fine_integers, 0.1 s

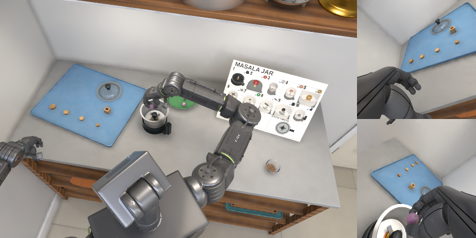R 514 -230 172, 0 -1 -100, 77 64 0, 11, tips 13 26 104, 20 52 105, 5 47 105, -9 35 47, -18 35 43. L 544 254 140, 0 0 -100, -94 33 1, 44, tips 13 -11 105, 20 -68 105, 5 -68 105, -8 -34 55, -18 -33 50. Base. Camera -97 34 1082, 46 -31 -83, -49 -87 5
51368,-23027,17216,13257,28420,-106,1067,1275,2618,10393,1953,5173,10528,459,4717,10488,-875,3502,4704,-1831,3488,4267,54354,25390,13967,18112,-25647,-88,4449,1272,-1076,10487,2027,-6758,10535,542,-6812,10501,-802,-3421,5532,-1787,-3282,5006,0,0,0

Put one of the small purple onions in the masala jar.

51128,-22635,14605,13240,28482,-48,0,1407,3617,10094,1870,4643,10367,529,4350,10260,-845,3474,4725,-1798,3489,4256,54351,25351,13978,18116,-25653,-96,4470,1256,-1081,10489,2023,-6738,10532,539,-6817,10497,-801,-3413,5460,-1735,-3268,4955,1,-3,2
